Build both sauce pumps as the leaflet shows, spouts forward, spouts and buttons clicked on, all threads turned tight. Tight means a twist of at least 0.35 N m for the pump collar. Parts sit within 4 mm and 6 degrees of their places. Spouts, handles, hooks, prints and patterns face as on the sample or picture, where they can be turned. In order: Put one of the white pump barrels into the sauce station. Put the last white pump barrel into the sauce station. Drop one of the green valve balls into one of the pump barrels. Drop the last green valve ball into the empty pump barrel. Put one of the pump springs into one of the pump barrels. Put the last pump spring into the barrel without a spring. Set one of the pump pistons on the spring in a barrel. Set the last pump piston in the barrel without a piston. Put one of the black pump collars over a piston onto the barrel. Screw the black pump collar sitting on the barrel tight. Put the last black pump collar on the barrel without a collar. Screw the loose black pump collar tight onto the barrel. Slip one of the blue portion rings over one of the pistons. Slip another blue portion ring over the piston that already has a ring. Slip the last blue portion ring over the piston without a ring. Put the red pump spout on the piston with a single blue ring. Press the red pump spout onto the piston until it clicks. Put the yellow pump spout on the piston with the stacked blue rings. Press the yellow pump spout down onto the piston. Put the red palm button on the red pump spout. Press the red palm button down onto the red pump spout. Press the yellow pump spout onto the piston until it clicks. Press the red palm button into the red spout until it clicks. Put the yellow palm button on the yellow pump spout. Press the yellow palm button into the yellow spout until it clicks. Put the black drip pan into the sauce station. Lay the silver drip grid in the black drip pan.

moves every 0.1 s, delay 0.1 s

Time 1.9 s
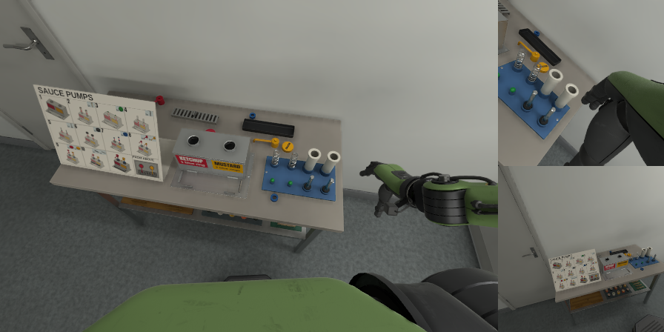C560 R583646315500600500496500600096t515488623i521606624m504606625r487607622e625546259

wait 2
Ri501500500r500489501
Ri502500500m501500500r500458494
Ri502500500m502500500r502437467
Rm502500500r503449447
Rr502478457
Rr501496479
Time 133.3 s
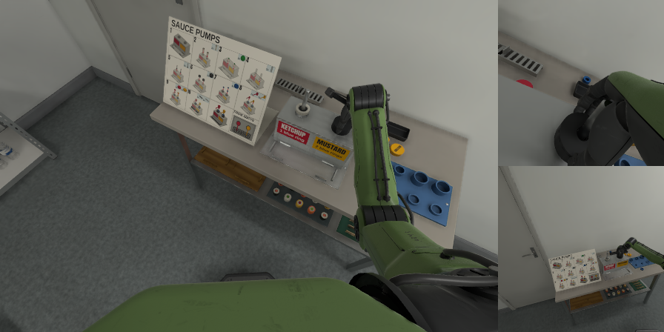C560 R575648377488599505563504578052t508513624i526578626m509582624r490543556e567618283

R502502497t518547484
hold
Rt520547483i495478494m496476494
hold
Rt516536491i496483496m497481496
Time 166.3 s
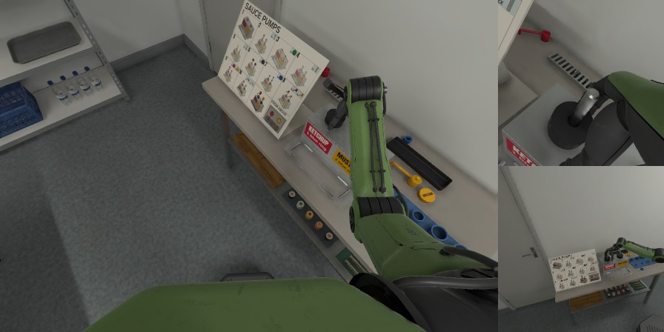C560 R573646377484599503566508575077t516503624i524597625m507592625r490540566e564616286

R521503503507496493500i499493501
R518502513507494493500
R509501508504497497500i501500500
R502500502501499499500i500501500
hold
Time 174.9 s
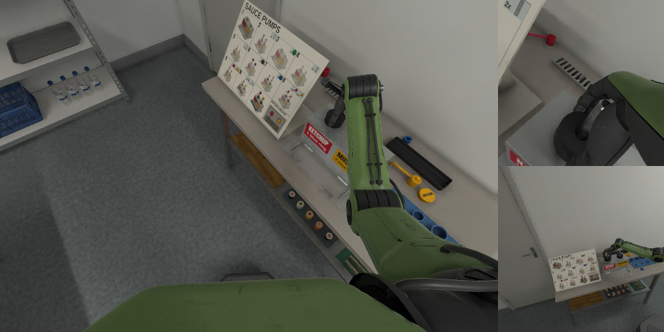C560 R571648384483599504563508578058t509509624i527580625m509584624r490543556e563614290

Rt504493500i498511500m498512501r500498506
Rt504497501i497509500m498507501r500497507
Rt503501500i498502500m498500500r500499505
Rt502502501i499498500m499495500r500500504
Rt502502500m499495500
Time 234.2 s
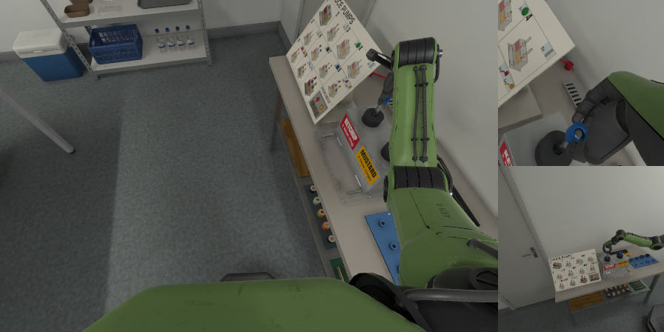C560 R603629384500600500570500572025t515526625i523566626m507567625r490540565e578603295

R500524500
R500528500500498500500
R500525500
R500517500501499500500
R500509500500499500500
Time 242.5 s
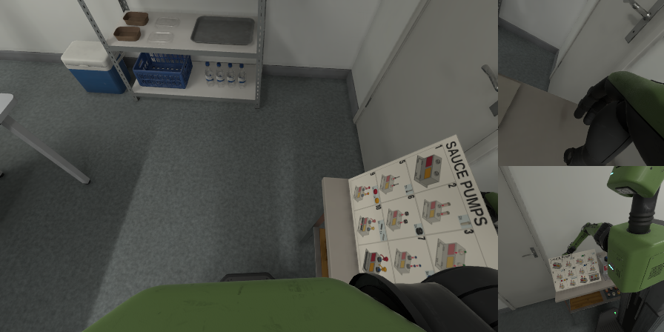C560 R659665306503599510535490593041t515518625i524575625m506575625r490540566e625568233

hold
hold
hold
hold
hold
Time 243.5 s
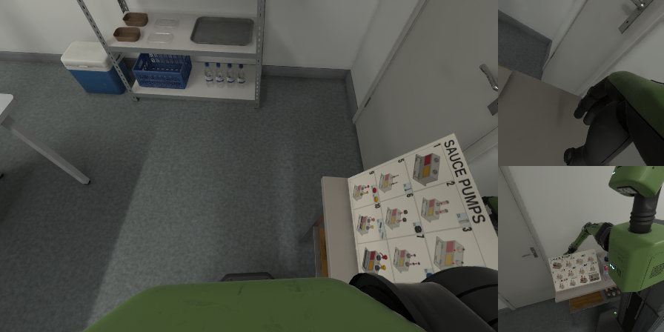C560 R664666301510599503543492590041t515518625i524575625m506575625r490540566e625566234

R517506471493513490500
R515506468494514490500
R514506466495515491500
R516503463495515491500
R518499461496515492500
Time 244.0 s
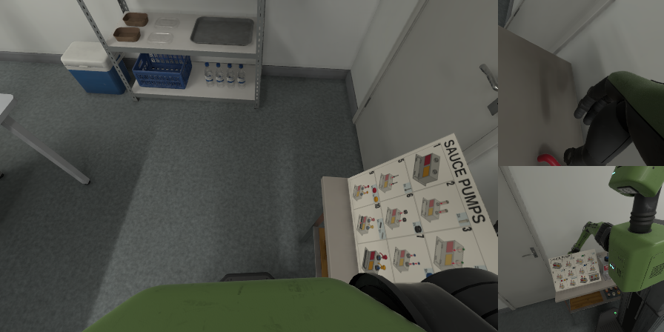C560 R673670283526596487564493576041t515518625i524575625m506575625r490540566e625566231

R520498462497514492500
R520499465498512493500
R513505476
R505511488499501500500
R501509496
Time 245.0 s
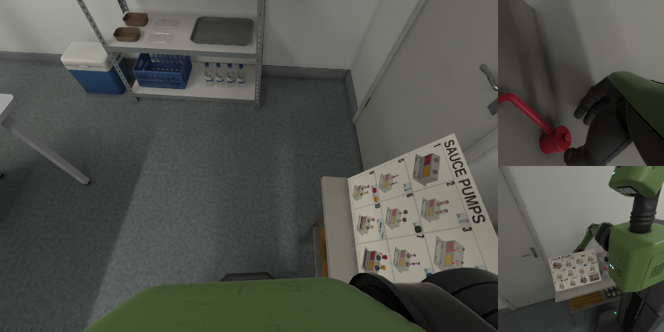C560 R683672266532592478576489564041t515518625i524575625m506575625r490540566e623571225

R500506499
R500512499501500501500
R501516500501501501500
R501518501
R500516501500501500500
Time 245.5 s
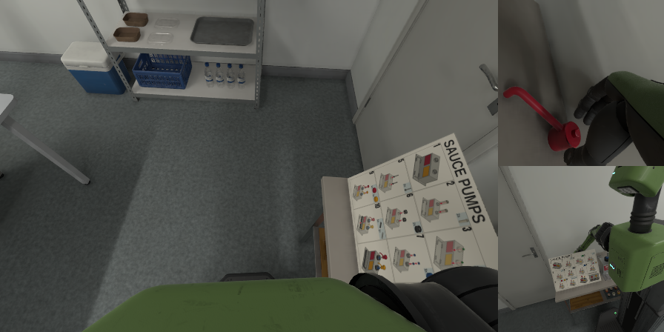C560 R683678265531593478577489563041t515518625i524575625m506575625r490540566e620578223

R500511501500501500500
R500506501500501500500
hold
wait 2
Rt500506500i500495500m500495500
hold
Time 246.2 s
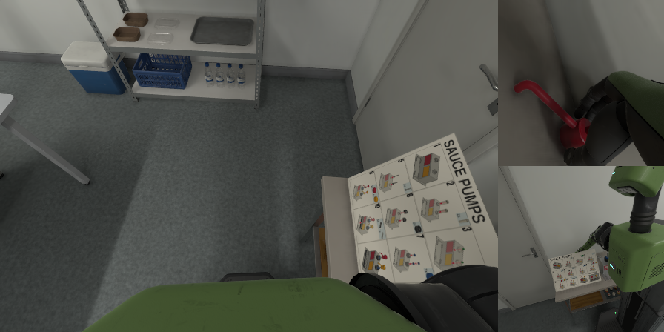C560 R683683266531593478578489562041t515518625i524575625m506575625r490540566e616586223

Ri500495500m500495500
Rt500504499
Rt501513497i499493499m500494498r500500498
Rt502522493i499490497m500490496r500500497
Ri499490497m500490496
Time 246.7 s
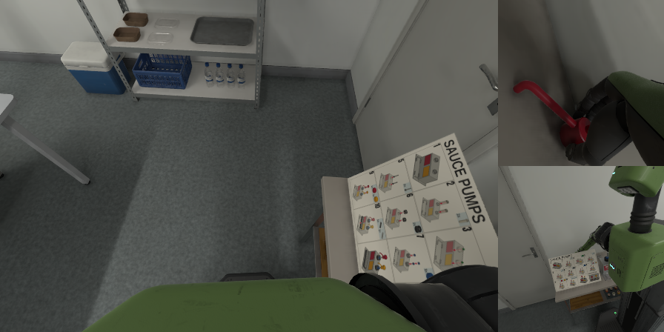C560 R683682266531593478578489562028t515526624i523569625m506569625r490540565e616586223

Rt501519495r500500497
Rt501517496r500500497
Rt501516496i499491498m500491498
R500494501t501515496i499492498m500492498r500501497
R500485502501498500500t501514497i499494499m500494499
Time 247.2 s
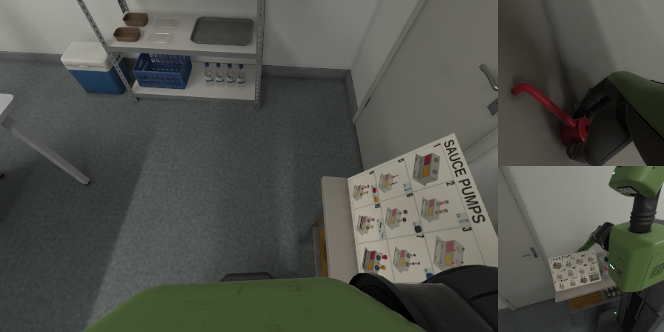C560 R683682266531593478578489562027t515526624i524568625m506568625r490540560e616586223

R499478511501496501500t501512497i499495499m499495498r500501497
R494476524503493502500t501510498m499495499
R490476536504491503500t501508498i500496499m500496499r500501498
R487478541504490504500t501507498
R486480543504490505500r500501499
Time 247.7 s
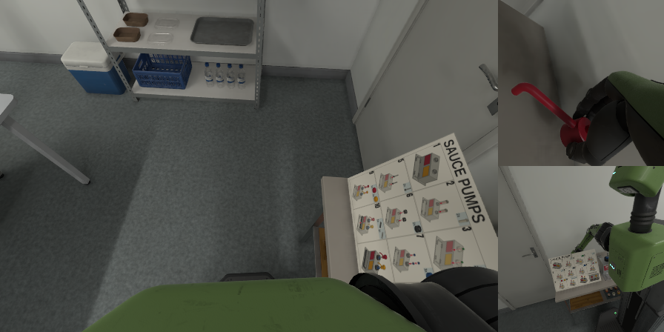C560 R680671278530594486570488570028t515526624i524569625m506569625r490542556e624570229

R485480544505490505500t500507499i499497500m500497499
R486479544504490505500t500510498i499496499m500496498
R486478544504490505500t501512498i499495499m500495498
R487477544504491506500t501510498
R488476544503492506500
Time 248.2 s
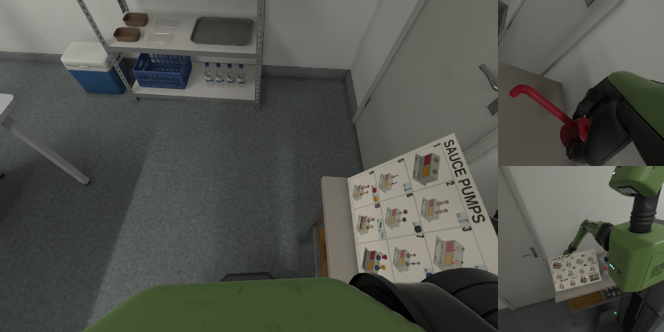C560 R673661300523597497559488580028t515525624i524568625m506568625r490543556e627560240

R488476543503492505500t501509498i499496499m500496499
R487475543503492505500
R485475542502493504500t501508498
R481476541501493503500
R477479538501493503500
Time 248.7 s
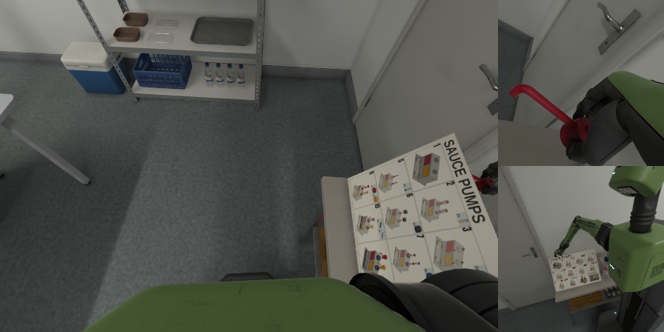C560 R665648324513599505547489588028t515525624i523569625m507568625r490543556e626548257

R474482534502493502500t501509498i500496499
R475487525502493500500t501510498
R479492516501495499500t501511498i500495499
R486496508501497499500m499495499
R493498503t501510498
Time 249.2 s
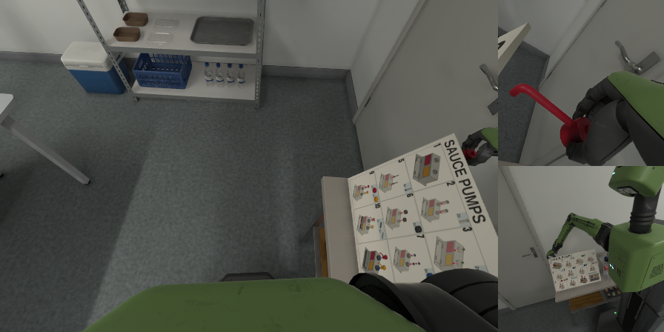C560 R653639340511599508536489592028t515526624i524568625m507569625r490543556e623541267

Rt501509498
Rt501508498i499496499m500496499
Rt501507498i499497499m500497499
R500498500t501506498r500500501
R500493500t500507499e500493501
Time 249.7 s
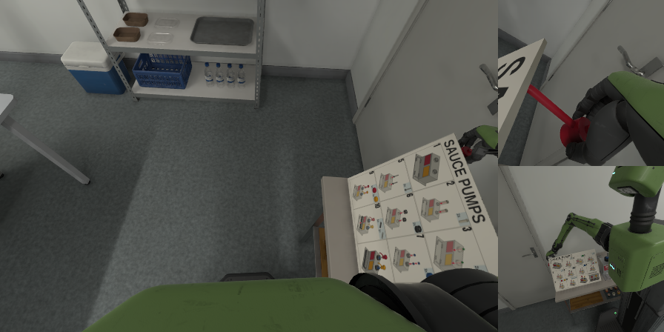C560 R651639341511599509535488593028t516525624i524569625m506568625r490543556e623541267

R500485500t500510498i499495499m500496499e500485501
R500478499t501515497i499493499m500494498e501481498
R499473499r500500499e501479496
R499472499t501514497e501479496
R499474499t501512497e501479498
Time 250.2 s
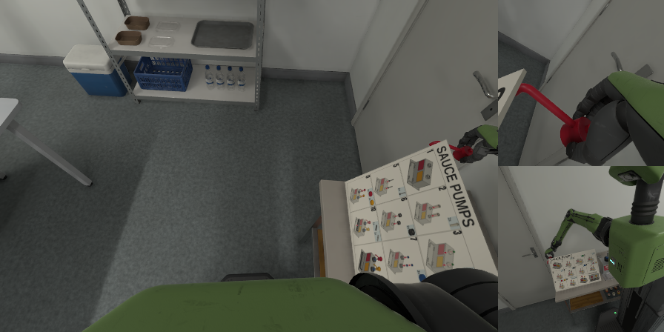C560 R651639341511599510535487593027t515526624i523569625m506568625r490543557e623541266

R499476499t501509498i500495499m500495499e500478499
R499476499t500508498m500496499e500478500
R499475498t500507499i500496499m500497499e500478500
R499475498t500505499i499497499r500500501e500478499
R499476498r500500502e500478500
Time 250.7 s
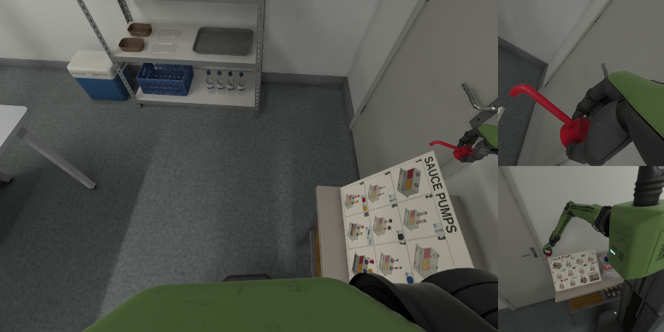C560 R651638342511599510535487593028t515525624i524568625m506568625r490543556e623541266

R499480499t501505499i499498500m500498500r500499502e499478504
R499487499r500499502e498482505
Rt501507499e499492503
Rt500506499
Rt500505499
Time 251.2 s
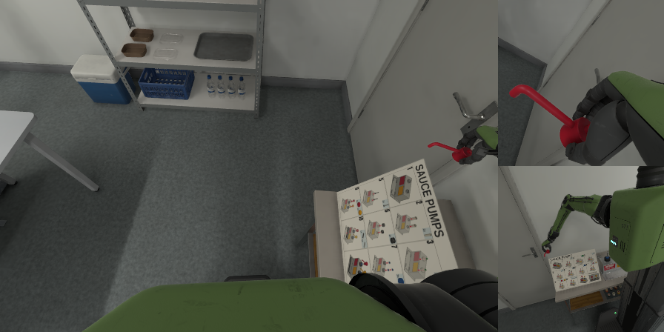C560 R651639341511599509535488593029t515525625i523569626m506569626r490542559e623541267

Rt500503499i500498499m500498499r500500501
Rr500499502
R499499500r500499503 B499500499
Rt500506499 B493500497
Rt501511498i499496499m500496499r500501500 B483500492
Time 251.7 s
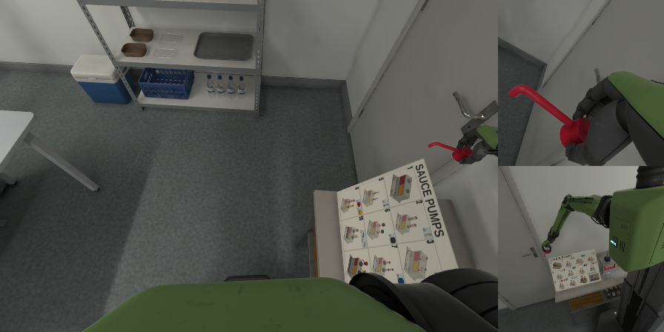C560 R651639341511599509535488593029t515524624i524569625m506568625r490541561e623541265

Rt501514497i499494499m500494498r500501497 B471500487
Rt501513497 B461501482
Rt500511498r500501497 B453501477
Rt500509498m500495499r500501497 B446501475
R500498499t500508498i500495499m500496499 B440501473
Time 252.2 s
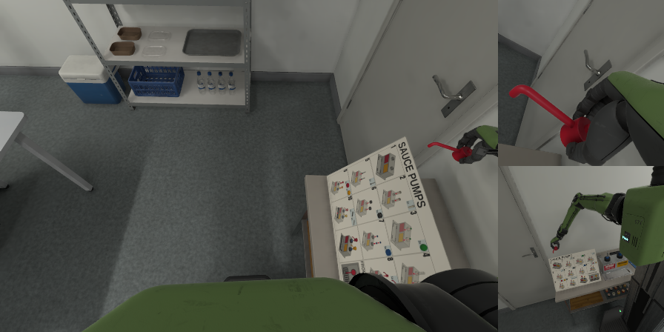C560 R651639341511599509535488593027t515526624i523568625m506568625r490542558e623541266

Rt501507498i500497499m500497499 B436502470
Rt501506499 B435502468
Rr500500501 B434502470
R499499499t500507499 B436502471
Rt500509498i499496499m500496499 B439502472
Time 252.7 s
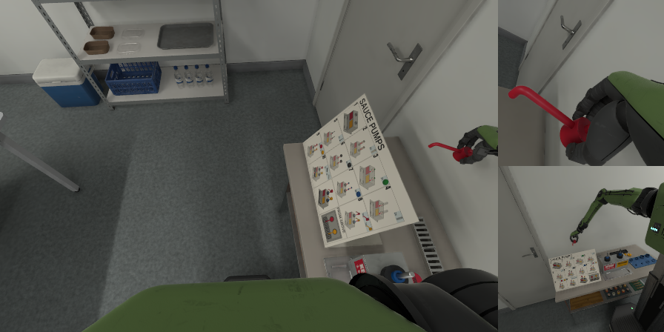C560 R651639341511599509535488593028t515525624i524568625m506568625r490543556e623541267

B444502474
Rr500500499 B451501478
B460501482
R498500503 B469501486
B479500490
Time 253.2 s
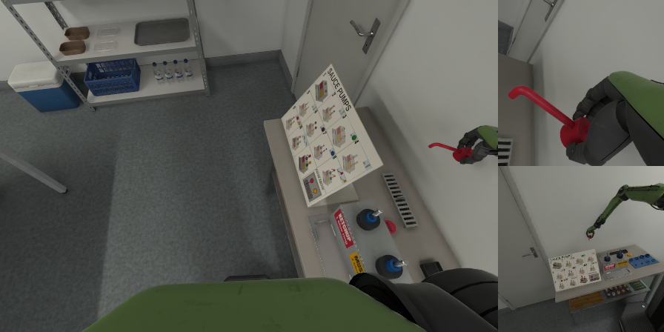C560 R651639341511599509535487593028t515525624i523568625m506568625r490543556e623541268

B490500497
hold
hold
hold
hold
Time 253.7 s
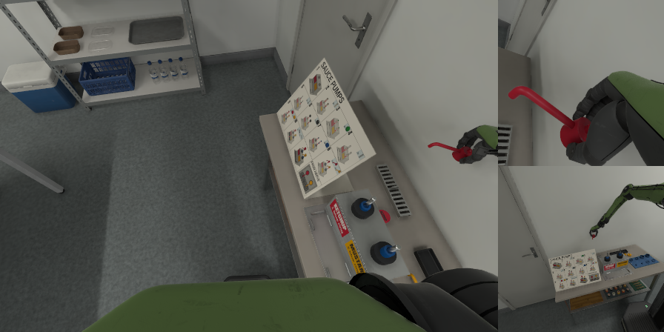C560 R651639341511599509535488593028t515525624i523568625m506568625r490543556e623541266

hold
hold
hold
hold
R491503499500498498500
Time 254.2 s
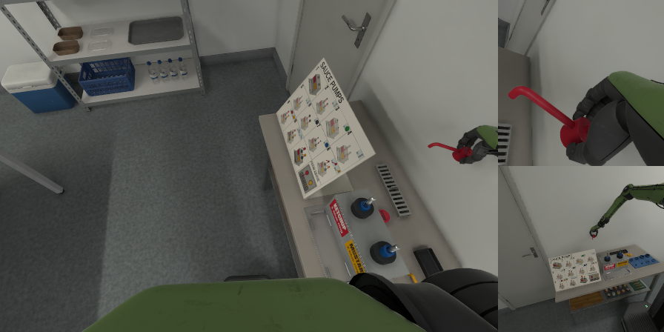C560 R651639341511599509535488593028t515525624i523568625m506568625r490543556e623541267

R482506495500496496500
R471508490500494494500
R462509487500493493500
R457508485500492493500
R454507483499492493500
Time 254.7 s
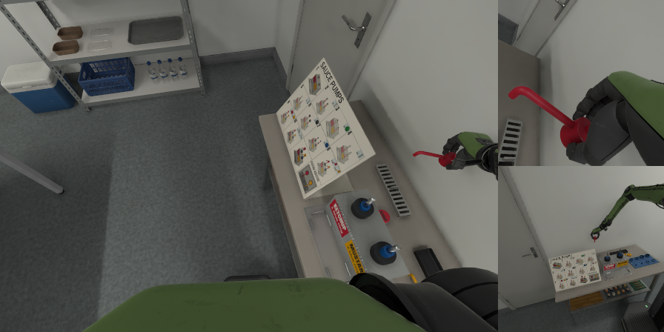C560 R640642338519598510526485595028t515525624i523568625m506568625r490543556e625543262

R454505481499491494500
R454504481499491495500
R454502480499491495500
R455501479498492496500
R456499479498493497500t502508499
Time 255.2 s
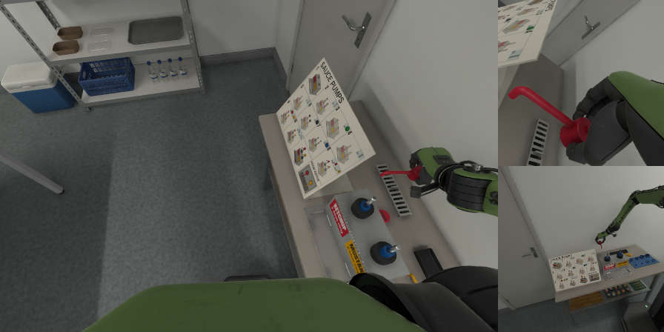C560 R615645328528595512509485598028t515525624i523568625m506568625r490543556e627555247

R457498479499493497500
R460499480499492498500
R465502483499492499500t500508498m500497499
R477507489499492500500t500506498i500497499m501498499r500500501
R489510494499493500500t500505499i500498500r500499502
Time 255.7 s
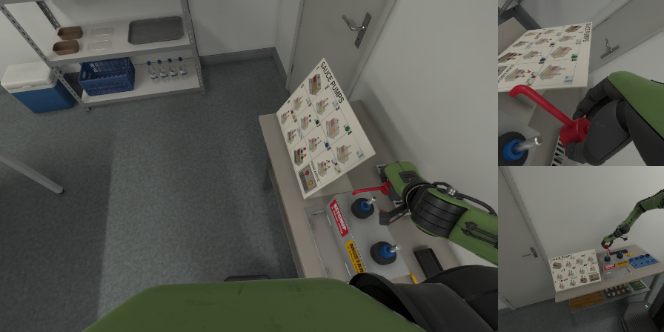C560 R593644317531594514495487599028t516525625i523568625m506568625r490543556e623574232

R497508498
R499503500t500510498i499496499m500496499
Rt500511498i499495499
Rt500510498r500501499
Rt501508498i499496499r500501498
